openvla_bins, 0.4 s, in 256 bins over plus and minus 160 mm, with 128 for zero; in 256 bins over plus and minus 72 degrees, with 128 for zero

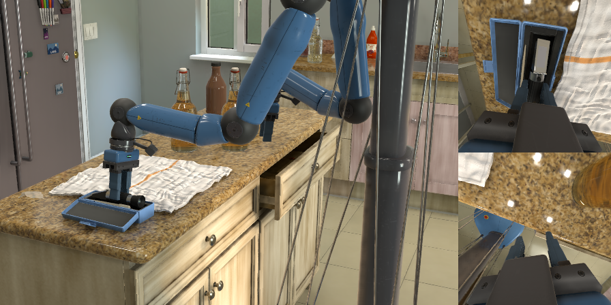R 123 -58 2157, -9 94 33, -15 -34 93, 46. L -297 113 1725, -8 99 14, 49 -8 87, 28. Base. Camera 1579, 0 -96 -29

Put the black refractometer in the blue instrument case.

128 128 128 128 128 128 124 128 121 126 128 128 128 117 128 128 128
